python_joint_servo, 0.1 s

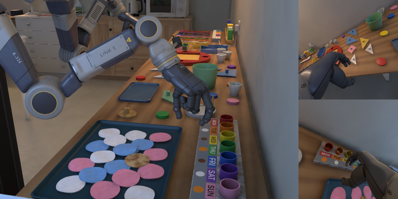R joints -22 33 1 83 -24 -87 36, 573 -83 70, 0 -1 -100, 94 -33 0, 50, tips 15 15 124, 24 80 126, 6 80 125, -10 40 66, -21 39 59. L joints 96 32 -23 107 43 -105 -30, 261 553 142, 0 0 -100, -94 -34 0, 45, tips 16 -17 124, 24 -77 126, 6 -77 125, -10 -41 66, -21 -39 59. Torso joints 545. Base. Camera 621 -814 384, -19 92 -35, 98 21 -1
right.servo_j([-0.386, 0.583, 0.013, 1.454, -0.417, -1.520, 0.623])
right.gripper.move(0.050)
right.move_thumb(0.015, 0.015, 0.124)
right.move_index(0.024, 0.080, 0.126)
right.move_middle(0.006, 0.080, 0.125)
right.move_ring(-0.010, 0.040, 0.066)
right.move_little(-0.021, 0.039, 0.059)
left.servo_j([1.682, 0.560, -0.397, 1.866, 0.752, -1.841, -0.531])
left.gripper.move(0.045)
left.move_thumb(0.016, -0.017, 0.124)
left.move_index(0.024, -0.077, 0.126)
left.move_middle(0.006, -0.077, 0.125)
left.move_ring(-0.010, -0.041, 0.066)
left.move_little(-0.021, -0.039, 0.059)
torso.move(0.545)
base.move(0.000, 0.000, 0.000)

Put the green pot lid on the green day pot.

right.servo_j([-0.463, 0.538, -0.023, 1.516, -0.403, -1.546, 0.645])
right.gripper.move(0.049)
right.move_thumb(0.015, 0.014, 0.124)
right.move_index(0.024, 0.080, 0.125)
right.move_middle(0.006, 0.079, 0.125)
right.move_ring(-0.009, 0.040, 0.066)
right.move_little(-0.021, 0.039, 0.060)
left.move_ring(-0.010, -0.041, 0.065)
